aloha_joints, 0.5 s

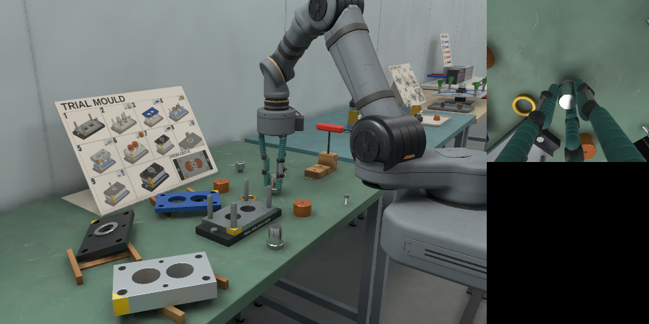R joints -39 60 26 107 -15 55 145, 512 -22 39, -1 0 -100, 1 -100 0, 29. Torso joints 698. Base. Camera -61 819 411, 60 -74 -30, -78 -63 -1
[-0.687, 1.039, 0.457, 1.863, -0.260, 0.964, 2.527, 0.23, 0.698, 0.000, 0.000, 0.000]

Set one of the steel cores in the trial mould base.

[-0.748, 0.940, 0.261, 1.826, -0.341, 1.247, 2.522, 0.18, 0.698, 0.000, 0.000, 0.000]
